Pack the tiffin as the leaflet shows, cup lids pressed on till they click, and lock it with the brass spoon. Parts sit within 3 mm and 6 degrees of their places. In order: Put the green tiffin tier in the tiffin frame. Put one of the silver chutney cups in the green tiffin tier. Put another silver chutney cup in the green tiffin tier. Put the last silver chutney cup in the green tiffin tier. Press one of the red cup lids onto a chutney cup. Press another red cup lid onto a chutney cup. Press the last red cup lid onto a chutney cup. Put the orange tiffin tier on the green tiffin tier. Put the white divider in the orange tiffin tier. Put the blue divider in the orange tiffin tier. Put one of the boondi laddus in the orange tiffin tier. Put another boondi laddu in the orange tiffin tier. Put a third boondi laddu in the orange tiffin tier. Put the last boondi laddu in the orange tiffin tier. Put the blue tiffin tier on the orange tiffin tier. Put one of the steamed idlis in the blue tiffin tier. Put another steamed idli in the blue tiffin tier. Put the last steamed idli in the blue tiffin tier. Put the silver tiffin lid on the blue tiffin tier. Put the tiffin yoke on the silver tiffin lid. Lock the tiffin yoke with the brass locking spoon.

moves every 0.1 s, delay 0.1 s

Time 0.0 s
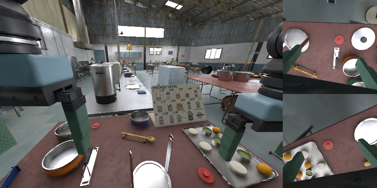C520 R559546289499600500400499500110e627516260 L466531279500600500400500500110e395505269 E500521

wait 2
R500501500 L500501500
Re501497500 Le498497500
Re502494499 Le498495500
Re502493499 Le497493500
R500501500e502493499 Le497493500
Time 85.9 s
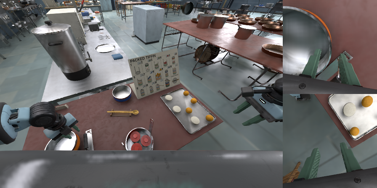C549 R602589300500600501496499600042e649544238 L412634298501600501558499581036e359549249 E500549

L500511500
L500506500
hold
hold
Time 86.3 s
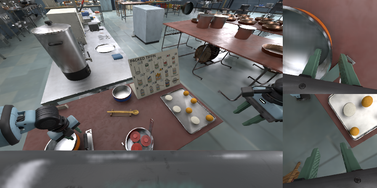C549 R602589300500600501496499600042e649544238 L412639298501600501558499581036e360551251 E500549

L500500500
L500500500500500500464
hold
hold
hold
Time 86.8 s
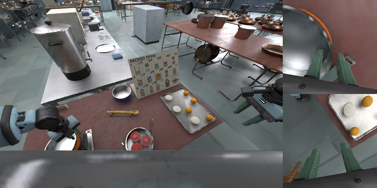C549 R602589300500600501496499600042e649544238 L412639298501600501558499581027e360551251 E500549

hold
hold
L500499501
L500492501
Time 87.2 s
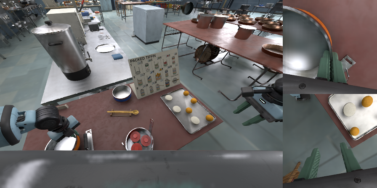C549 R602589300500600501496499600042e649544238 L412639298501600501559499581003e360551251 E500549

L500482500500499500500
L502469500499495500500
L506457502499490500500
L514449505500485500500
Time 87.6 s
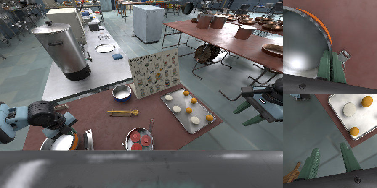C549 R602589300500600501496499600042e649544238 L413629298501600501554499584003e359549249 E500549

L524446508500481500500
L533448509499480500500e509483529
L539452510499480500500
L544456510500479500500
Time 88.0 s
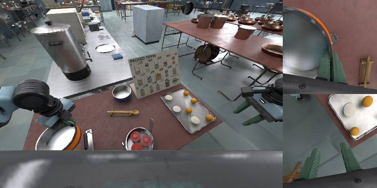C549 R602589300500600501496499600042e649544238 L424606302501600501528499596003e360544254 E500549

L548461508500479500500
L552466506500479500500
L556471505499478500500e536474548
L558476503499478500500e543473546
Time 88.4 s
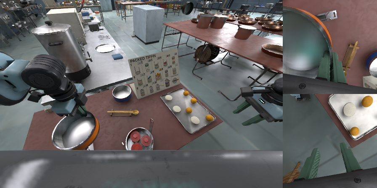C549 R602589300500600501496499600042e649544238 L445590305500600501496499600003e371535274 E500549

L560481501500478499500e549476542
L562487497500477499500e551479538
L561493495500477499500e555483534
L555499494500478499500e552488527
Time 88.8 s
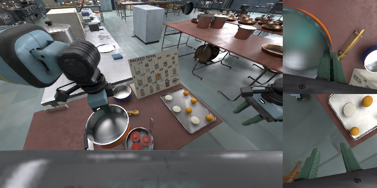C549 R602589300500600501496499600042e649544238 L468583304500600501466500594003e392524293 E500549

L546503493499479499500e545491519
L530504494499484499500
L515504497500490499500
L505502499500495499500
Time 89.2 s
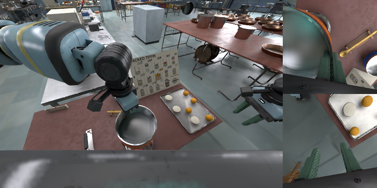C549 R602589300500600501496499600042e649544238 L489584301500600500438500579003e411519302 E500549

hold
hold
hold
L500506500
L500512500
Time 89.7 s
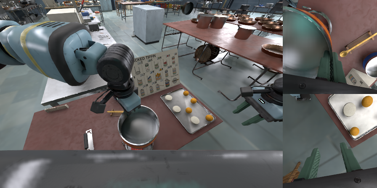C549 R602589300500600501496499600042e649544238 L490584301501600500436500577003e412519303 E500549

L499516500
L499518500
L500526499
L501534500
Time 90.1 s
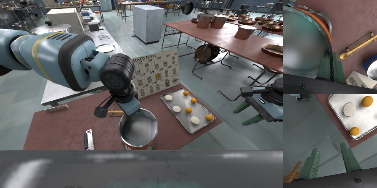C549 R602589300500600501496499600042e649544238 L489590301501600500436500577003e413523304 E500549

L500539500
L500541500e505521506
L500542500e506521505
L500540500
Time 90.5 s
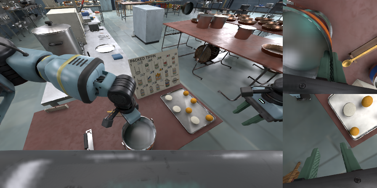C549 R602589300500600501496499600042e649544238 L490605301501600500436501577003e415532307 E500549

L500533500
L500527499
L500518500
L500511500
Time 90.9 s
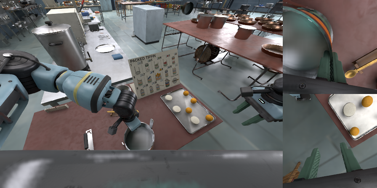C549 R602589300500600501496499600042e649544238 L490623301501600500436501577003e417542309 E500549

L500505500
hold
hold
L500500500
hold
